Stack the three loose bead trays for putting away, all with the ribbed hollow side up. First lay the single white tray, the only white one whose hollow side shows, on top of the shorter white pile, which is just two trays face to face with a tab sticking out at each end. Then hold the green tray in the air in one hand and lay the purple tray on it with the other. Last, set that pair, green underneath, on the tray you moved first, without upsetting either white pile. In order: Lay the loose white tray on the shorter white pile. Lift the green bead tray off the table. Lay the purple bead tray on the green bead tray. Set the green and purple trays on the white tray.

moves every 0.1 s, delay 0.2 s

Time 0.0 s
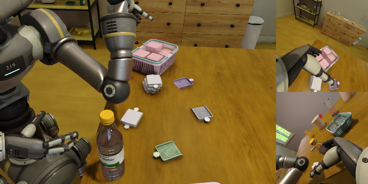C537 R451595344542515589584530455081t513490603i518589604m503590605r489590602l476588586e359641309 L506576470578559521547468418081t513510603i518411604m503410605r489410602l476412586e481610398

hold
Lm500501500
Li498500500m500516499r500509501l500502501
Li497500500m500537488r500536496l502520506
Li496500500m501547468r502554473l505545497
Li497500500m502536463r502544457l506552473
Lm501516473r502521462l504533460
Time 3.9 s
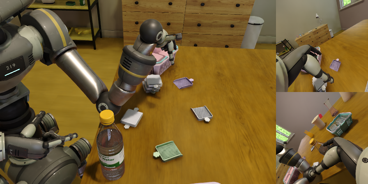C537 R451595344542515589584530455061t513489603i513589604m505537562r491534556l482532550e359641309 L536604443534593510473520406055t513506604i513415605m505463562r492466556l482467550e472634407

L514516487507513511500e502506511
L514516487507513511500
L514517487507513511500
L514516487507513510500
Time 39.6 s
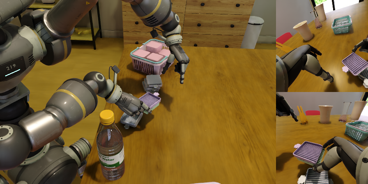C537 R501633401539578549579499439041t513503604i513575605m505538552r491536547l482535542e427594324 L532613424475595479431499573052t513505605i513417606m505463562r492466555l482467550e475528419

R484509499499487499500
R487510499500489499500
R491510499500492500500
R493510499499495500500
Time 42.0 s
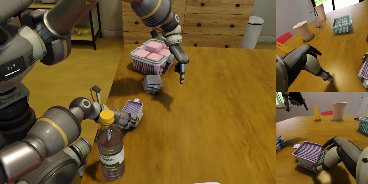C537 R490645401529573562592496461041t513503604i513575605m505538552r491536547l482535542e418604314 L532613424476595479431499573052t513505605i513417606m505463562r492466555l482467550e475528419

hold
Rt500499500i500501500
Rt500499500i500501500
Rt500495500i500505500
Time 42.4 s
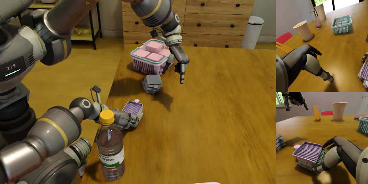C537 R490645401529573562592496461044t513501604i513577605m505538552r491536547l482535542e418604314 L532613424475595479431499573052t513505605i513417606m505463562r492466555l482467550e475528419

Rt500494500i500507500m500499504r500500501l500499501
Rm500500505r500498505l500498504
Rm500500506r500499504l500499503
Rm500500505r501498504l501499505
Rm500499504r500499504
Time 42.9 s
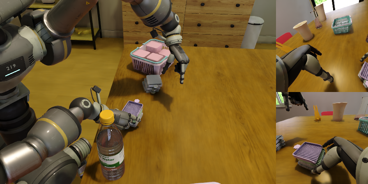C537 R490645401529573562592496461053t513495604i513584605m505537556r491535550l481533545e418604314 L532613424476595479431499573052t513505605i513417606m505463562r492466555l482467550e475528419

R499498498m500499503r500500504l501500503
R497495494
R494489487m500500501l500500501
R491481481m500500501r500500501l500500501
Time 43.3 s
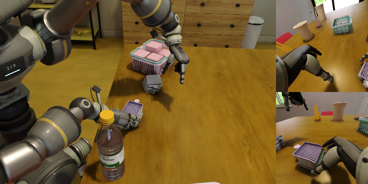C537 R490645401529573562592496461053t513495604i513584605m505536561r491534554l482533549e417603313 L532613424475595479431499573052t513505605i513417606m505463562r492466555l482467550e475528419

R489473482
R488467491
R490466499e497474494
R492469505e501475499
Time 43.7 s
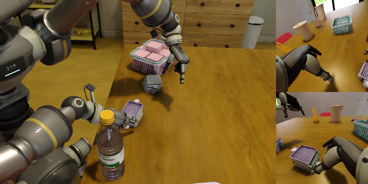C537 R486635394529573562592496461053t513495604i513584605m505536562r491534555l482533550e412595307 L532613424476595478431499573052t513505605i513417606m505463562r492466555l482467550e475528419

R494476506e502482501
R496485503e501489500
R498492501
R500497500
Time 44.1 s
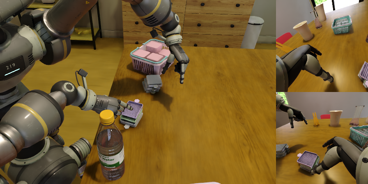C537 R482623395529573562592496461053t513495604i513584605m505536562r491534555l482533550e412587306 L532613424476595478431499573052t513505605i513417606m505463562r492466555l482467550e475528419

hold
hold
R500500500
hold
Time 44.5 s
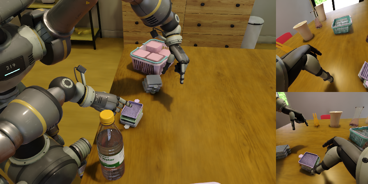C537 R482621395529573562592496461053t513495604i513584605m505536562r491534555l482533550e412586306 L532613424476595478431499573052t513505605i513417606m505463562r492466555l482467550e475528419

hold
hold
hold
hold
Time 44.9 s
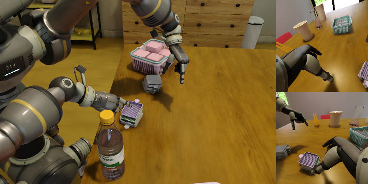C537 R482621395529573562592496461053t513495604i513584605m505536562r491534555l482533550e412586306 L532613424476595478431499573052t513505605i513417606m505463562r492466555l482467550e475528419

hold
hold
hold
hold
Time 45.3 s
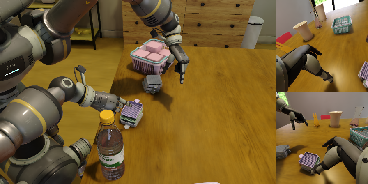C537 R482621395529573562592496461053t513495604i513584605m505536562r491534555l482533550e412586306 L532613424476595479431499573052t513505605i513417606m505463562r492466555l482467550e475528419

done
